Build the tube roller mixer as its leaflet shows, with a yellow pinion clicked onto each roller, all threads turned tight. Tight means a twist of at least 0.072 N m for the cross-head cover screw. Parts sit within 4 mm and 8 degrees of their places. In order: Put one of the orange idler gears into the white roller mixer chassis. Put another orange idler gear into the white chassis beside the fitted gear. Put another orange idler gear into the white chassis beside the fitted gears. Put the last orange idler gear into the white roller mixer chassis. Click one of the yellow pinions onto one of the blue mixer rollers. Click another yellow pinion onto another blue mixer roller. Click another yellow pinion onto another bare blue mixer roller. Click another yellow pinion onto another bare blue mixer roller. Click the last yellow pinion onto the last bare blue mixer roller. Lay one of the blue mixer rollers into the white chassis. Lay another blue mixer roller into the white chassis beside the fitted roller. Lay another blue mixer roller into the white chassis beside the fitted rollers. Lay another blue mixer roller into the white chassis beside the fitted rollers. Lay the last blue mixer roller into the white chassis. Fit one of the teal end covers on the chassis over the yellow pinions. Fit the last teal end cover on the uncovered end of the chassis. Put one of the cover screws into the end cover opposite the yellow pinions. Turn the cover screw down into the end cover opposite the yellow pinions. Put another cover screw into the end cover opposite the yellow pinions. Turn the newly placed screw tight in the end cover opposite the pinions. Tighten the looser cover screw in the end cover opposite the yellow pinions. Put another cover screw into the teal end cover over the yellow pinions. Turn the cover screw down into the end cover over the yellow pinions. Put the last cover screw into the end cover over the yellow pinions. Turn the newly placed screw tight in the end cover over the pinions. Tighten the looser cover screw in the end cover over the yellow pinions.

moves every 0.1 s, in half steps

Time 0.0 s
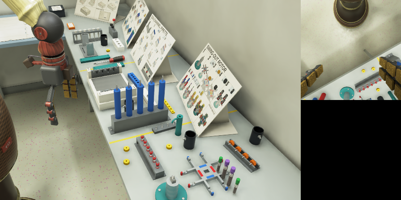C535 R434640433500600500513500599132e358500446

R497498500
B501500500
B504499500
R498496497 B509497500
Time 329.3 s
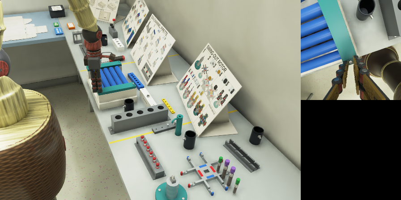C535 R441688539500600500519500402013e415527493

R503498490500380500500
R502498493500422500500
R500498497500466500500
hold
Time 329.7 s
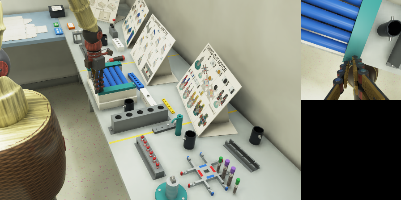C535 R441688538500600500569500428008e415527493

R500496497
hold
hold
hold
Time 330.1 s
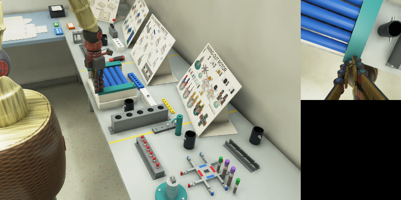C535 R441688538500600500569500428007e415527493

hold
R499496498500546500500
R498496501500590500500
R498496504500616500500
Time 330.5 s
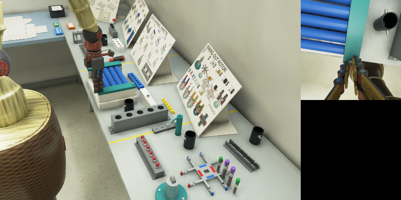C535 R441688538500600500547500412007e415527493

R498496504500618500500
R501496504500620500500
R501496504502618499500
R502496503502618499500
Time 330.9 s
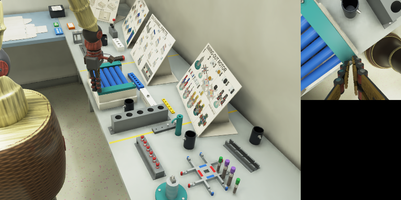C535 R441688539500600500468500405007e415527494

R505496504500618500500
R507496502500618500500
R507496502500618500500
R507496500500618500500
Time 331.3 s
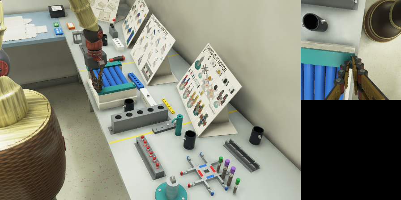C535 R441688540500600500410500457007e416528494

R507496500500618500500
R509496498500616500500
R508496497500616500500
R508496494500618500500
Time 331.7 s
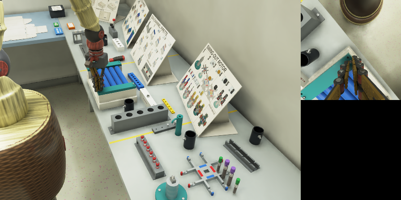C535 R443688540500600500406500535007e416528494

R508496494500614500500
R505496494500594500500
R504496495500572500500
R504496495500560500500
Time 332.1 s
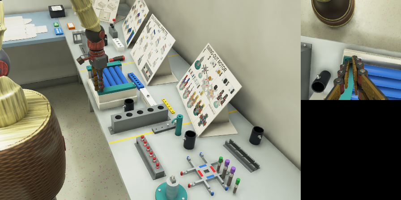C535 R443688540500600500448500585007e417528494

R504496495500556500500
R504496495500556500500
R502496493499556498500
R501496494500556497500
